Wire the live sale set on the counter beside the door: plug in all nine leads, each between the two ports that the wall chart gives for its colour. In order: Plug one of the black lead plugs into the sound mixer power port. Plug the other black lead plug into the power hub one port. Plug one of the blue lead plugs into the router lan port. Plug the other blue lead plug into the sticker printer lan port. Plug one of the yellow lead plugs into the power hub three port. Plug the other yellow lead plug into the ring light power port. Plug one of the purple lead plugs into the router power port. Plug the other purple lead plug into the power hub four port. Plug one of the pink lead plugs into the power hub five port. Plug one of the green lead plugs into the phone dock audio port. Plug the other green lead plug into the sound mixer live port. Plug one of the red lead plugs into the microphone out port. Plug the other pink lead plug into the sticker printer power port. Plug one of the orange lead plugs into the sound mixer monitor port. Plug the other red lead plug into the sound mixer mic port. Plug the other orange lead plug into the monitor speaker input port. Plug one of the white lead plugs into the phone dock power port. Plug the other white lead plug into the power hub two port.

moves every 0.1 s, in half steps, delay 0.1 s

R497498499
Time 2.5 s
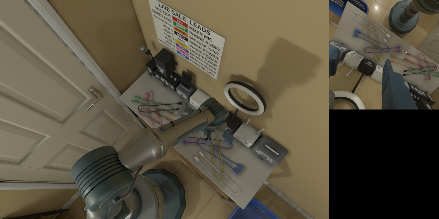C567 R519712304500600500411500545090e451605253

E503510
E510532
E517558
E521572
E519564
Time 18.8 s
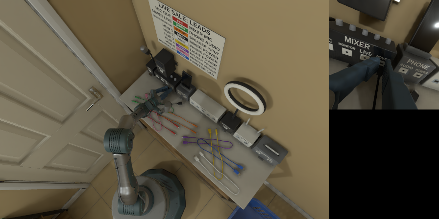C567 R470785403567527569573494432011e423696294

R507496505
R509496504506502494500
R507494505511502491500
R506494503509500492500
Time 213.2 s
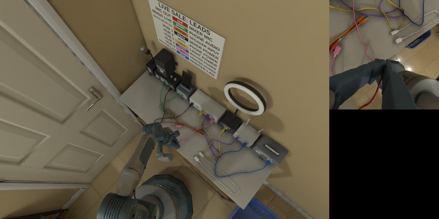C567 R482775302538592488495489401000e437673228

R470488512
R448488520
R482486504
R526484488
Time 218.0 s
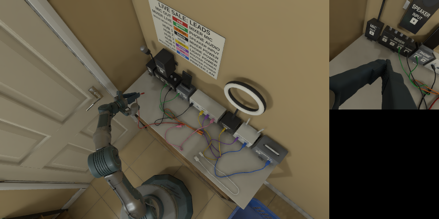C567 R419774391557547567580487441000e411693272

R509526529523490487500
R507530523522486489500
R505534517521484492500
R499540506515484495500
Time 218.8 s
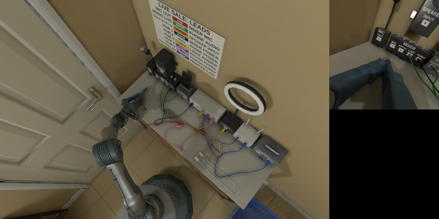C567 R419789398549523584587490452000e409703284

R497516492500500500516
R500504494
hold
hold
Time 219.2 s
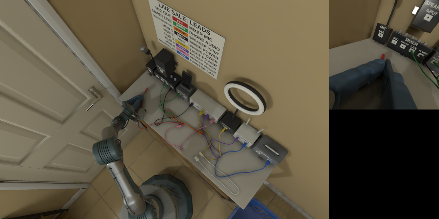C567 R419792396549523584587490452008e408705285

R500500496
R500486496
R502470500502498498524
R512450517496496502500
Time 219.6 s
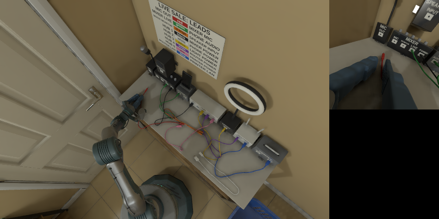C567 R418792396549524584587490452016e408704285

R523444534490494507500
R519458528492496505500
hold
hold
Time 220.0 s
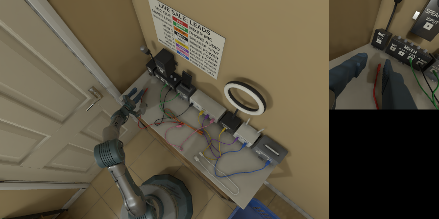C567 R422783401546529584589490455040e413699282

R499496496500500500500
hold
hold
hold
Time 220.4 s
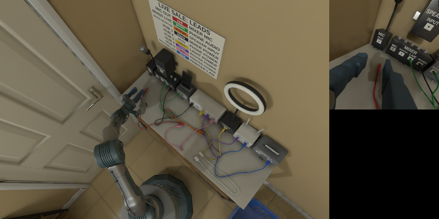C567 R421783401546529584589490455040e413699281

hold
R514496512
R525496525498502502500
R530506528496504502500
R523512521496502503500
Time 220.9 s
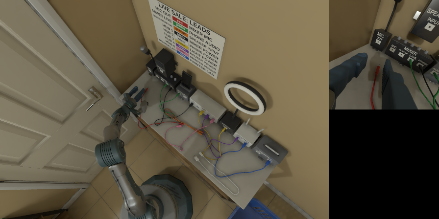C567 R424783404546530583588490454040e414700283

R514510510
hold
hold
hold
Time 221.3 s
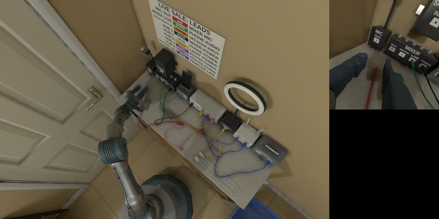C567 R427785408547532582588490454040e415702285

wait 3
R502496498
hold
hold
R501514508500498500478
R501532518500496500500
R503540518500496500500
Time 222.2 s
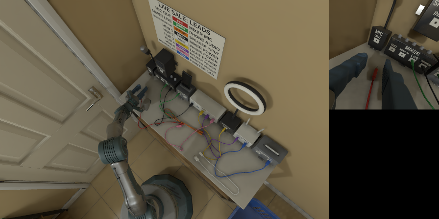C567 R427786408546532583588490454040e415703286

R504530510
R502520500
R502514498500500500482
hold
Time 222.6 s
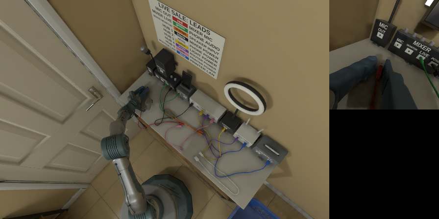C567 R427793411545531584589490456018e415707290

hold
hold
hold
hold
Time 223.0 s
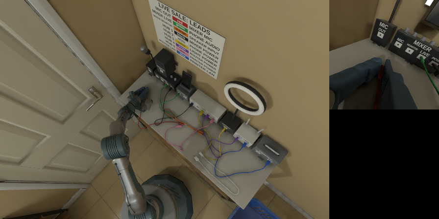C567 R427794411545531584589490456007e415708291

R501494496
R502480500
R501460510501508496500
R498450525505514493500
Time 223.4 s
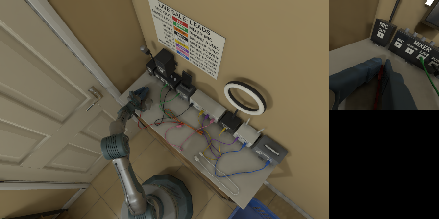C567 R427793411545532583589489456007e415707290

R491460540503520493500
R493472549501522496500
R493484552500520498500
R494490550500518500500
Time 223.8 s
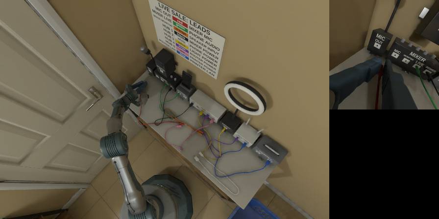C567 R426785419557529577582487444007e411713294

R497494547498516502500
R503498545499516504500
R511500538500514506500
R514502533502510506500
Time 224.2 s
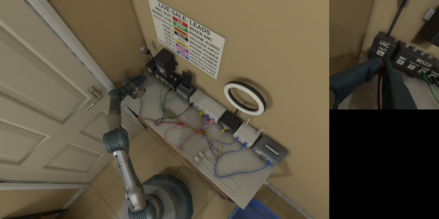C567 R426784430566531568574487434007e408727302

R512498519502506504500
R505498506
hold
hold
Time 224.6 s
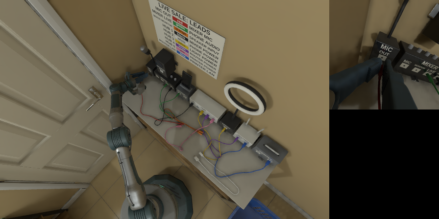C567 R428785435569533565571489430007e408734306

R507496505
R513494513
R514496515
R511496508
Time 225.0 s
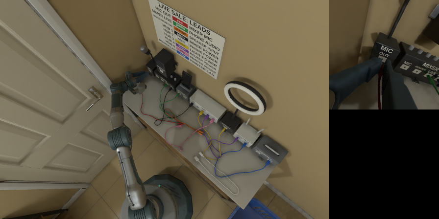C567 R429785437569533565571489430007e409736307

R509496504
R509496504502500499500
R509496504506500495500
R505494502511500490500
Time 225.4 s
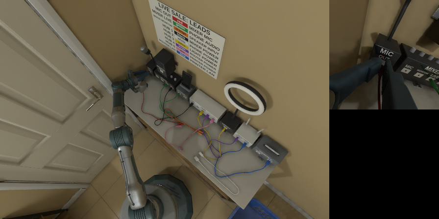C567 R431785439569532565571489430007e410739308

R504494500
hold
hold
R505492502510500493500
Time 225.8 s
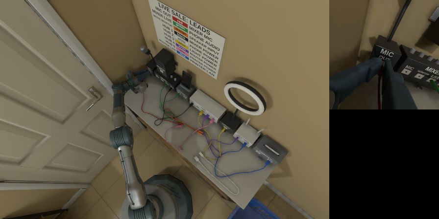C567 R431785439570527566570489430007e409740308

R508490503516500487500
R511490506512500488500
R513492508
R516492512
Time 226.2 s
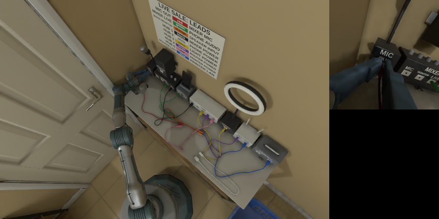C567 R431784440571519568570490429007e409742309

R518494512
hold
R513496509
hold
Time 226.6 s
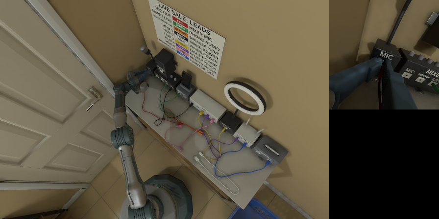C567 R432784441571518568570490429007e410744310

hold
R506496498
R500496494
hold
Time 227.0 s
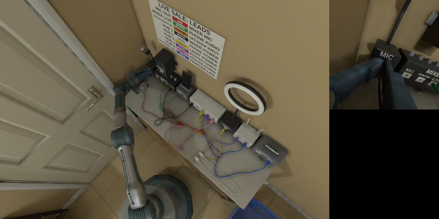C567 R432784441571518568570490429007e410744310

hold
R504496493500500500510
R504494493500500500509
R501486489
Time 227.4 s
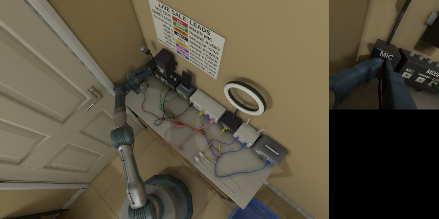C567 R433784441571517568570490429007e410742309

R494474487500502500500
R487462483
R488454478
R504450462501506504500
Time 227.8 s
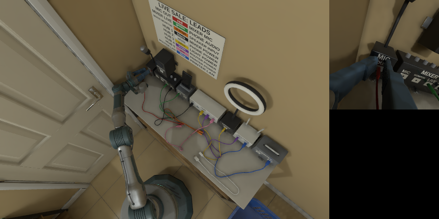C567 R431780439571517568570490429016e409739308

R522452442503512510500
R539458414500518513500
R551464388494522512540
R557472372492526510540
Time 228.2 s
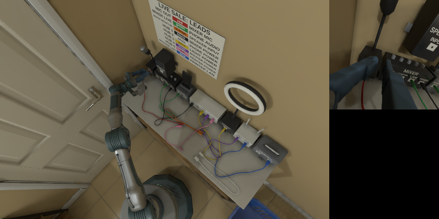C567 R435771428575521563565494425016e410724301

R557478369493526508540
R558484369494526508540
R558486368493526507540
R557488368494528506540
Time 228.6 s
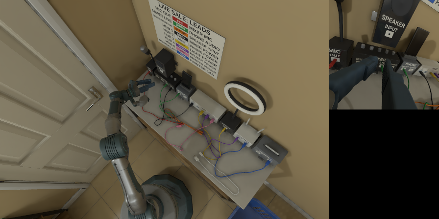C567 R446767402582528549553494415016e415705288

R558490368493528505540
R556492370495528503516
R558494367495528504500
R557496366496530502500
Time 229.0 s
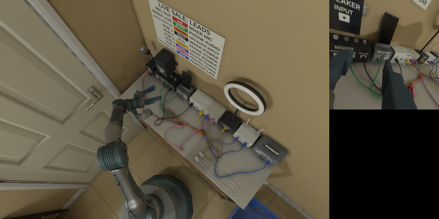C567 R458765375589532533537493408069e419693276

R556498366497534501500
R553504371497536501500
R549508379497536501500
R541512404498532499500
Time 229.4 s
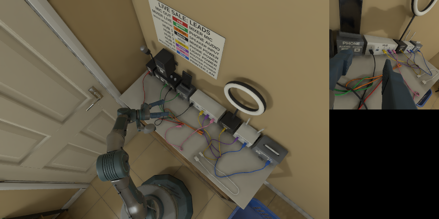C567 R469766349593534513517491402069e424686266

R527516433498526499500
R515512465498516499500
R505504485498508499500
hold
